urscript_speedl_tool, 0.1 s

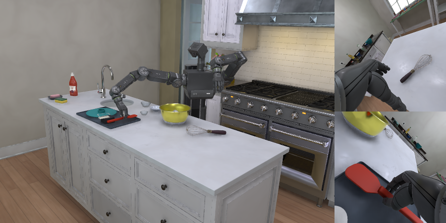R -303 671 2047, 1 100 0, 66 -1 -75, 13, tips 13 25 104, 20 51 105, 5 51 105, -8 35 48, -18 33 44. L 339 439 1970, -2 100 -3, -9 2 100, 81, tips 13 10 103, 18 -89 104, 3 -90 105, -11 -90 102, -24 -88 86. Base. Camera 711, 1 29 96, 100 -2 0

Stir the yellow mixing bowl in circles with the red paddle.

speedl(in_tool([0.169, 0.087, -0.099, -0.29, 0.13, -0.41]), a=5) # right
rq_move(253) # right
set_thumb([0.000, 0.000, 0.000]) # right
set_index([0.002, 0.012, 0.008]) # right
set_middle([-0.002, 0.011, 0.001]) # right
set_ring([0.000, 0.000, 0.000]) # right
set_little([-0.004, 0.008, -0.010]) # right
speedl(in_tool([0.081, 0.033, 0.025, 0.15, 0.23, 0.65]), a=5) # left
rq_move(0) # left
set_thumb([0.000, 0.000, 0.000]) # left
set_index([0.000, 0.000, 0.000]) # left
set_middle([0.000, 0.000, 0.000]) # left
set_ring([0.000, 0.000, 0.000]) # left
set_little([0.000, 0.000, 0.000]) # left
set_base([0.000, 0.000, 0.00])
